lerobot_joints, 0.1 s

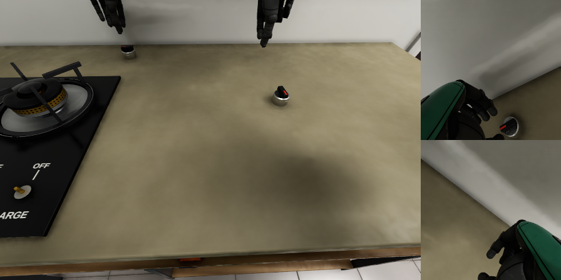R joints 124 37 -86 84 72 -78 48, 689 -133 112, 1 1 -100, 100 1 1, 12, tips 15 28 124, 15 66 125, 7 44 74, -10 40 66, -21 39 60. L joints 116 18 -71 36 58 -74 28, 808 230 95, 0 0 -100, -98 -21 0, 28, tips 15 -26 124, 21 -68 125, 4 -68 125, -12 -69 122, -27 -71 109. Torso joints 92. Base. Camera 239 -2 287, 64 -2 -77, -2 -100 1
{"right_j1.pos": 123.8, "right_j2.pos": 36.5, "right_j3.pos": -85.9, "right_j4.pos": 84.1, "right_j5.pos": 72.3, "right_j6.pos": -77.7, "right_j7.pos": 48.4, "right_grip.pos": 13, "right_thumb_x.pos": 14.9, "right_thumb_y.pos": 27.8, "right_thumb_z.pos": 124.2, "right_index_x.pos": 15.4, "right_index_y.pos": 66.2, "right_index_z.pos": 125.2, "right_middle_x.pos": 6.5, "right_middle_y.pos": 43.6, "right_middle_z.pos": 73.9, "right_ring_x.pos": -10.0, "right_ring_y.pos": 40.3, "right_ring_z.pos": 66.0, "right_little_x.pos": -21.3, "right_little_y.pos": 39.2, "right_little_z.pos": 59.7, "left_j1.pos": 116.0, "left_j2.pos": 18.1, "left_j3.pos": -70.8, "left_j4.pos": 35.9, "left_j5.pos": 58.4, "left_j6.pos": -73.9, "left_j7.pos": 28.3, "left_grip.pos": 29, "left_thumb_x.pos": 15.1, "left_thumb_y.pos": -25.6, "left_thumb_z.pos": 124.0, "left_index_x.pos": 20.9, "left_index_y.pos": -68.1, "left_index_z.pos": 125.5, "left_middle_x.pos": 4.1, "left_middle_y.pos": -68.3, "left_middle_z.pos": 125.2, "left_ring_x.pos": -12.3, "left_ring_y.pos": -68.8, "left_ring_z.pos": 121.7, "left_little_x.pos": -27.5, "left_little_y.pos": -71.0, "left_little_z.pos": 109.2, "t1.pos": 92.5, "forward.pos": 0.0, "left.pos": 0.0, "turn_left.pos": 0.0}

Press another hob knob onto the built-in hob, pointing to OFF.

{"right_j1.pos": 123.9, "right_j2.pos": 36.6, "right_j3.pos": -85.9, "right_j4.pos": 84.1, "right_j5.pos": 72.3, "right_j6.pos": -77.7, "right_j7.pos": 48.4, "right_grip.pos": 12, "right_thumb_x.pos": 14.8, "right_thumb_y.pos": 27.9, "right_thumb_z.pos": 124.0, "right_index_x.pos": 15.0, "right_index_y.pos": 66.6, "right_index_z.pos": 125.3, "right_middle_x.pos": 6.5, "right_middle_y.pos": 43.5, "right_middle_z.pos": 73.7, "right_ring_x.pos": -10.0, "right_ring_y.pos": 40.3, "right_ring_z.pos": 65.5, "right_little_x.pos": -21.3, "right_little_y.pos": 38.5, "right_little_z.pos": 59.1, "left_j1.pos": 113.3, "left_j2.pos": 15.3, "left_j3.pos": -70.3, "left_j4.pos": 29.6, "left_j5.pos": 57.8, "left_j6.pos": -68.9, "left_j7.pos": 25.4, "left_grip.pos": 26, "left_thumb_x.pos": 15.1, "left_thumb_y.pos": -27.6, "left_thumb_z.pos": 124.0, "left_index_x.pos": 20.9, "left_index_y.pos": -65.1, "left_index_z.pos": 125.5, "left_middle_x.pos": 4.1, "left_middle_y.pos": -65.3, "left_middle_z.pos": 125.2, "left_ring_x.pos": -12.3, "left_ring_y.pos": -65.8, "left_ring_z.pos": 121.7, "left_little_x.pos": -27.5, "left_little_y.pos": -68.0, "left_little_z.pos": 109.2, "t1.pos": 92.4, "forward.pos": -0.1, "left.pos": 0.1, "turn_left.pos": 0.0}
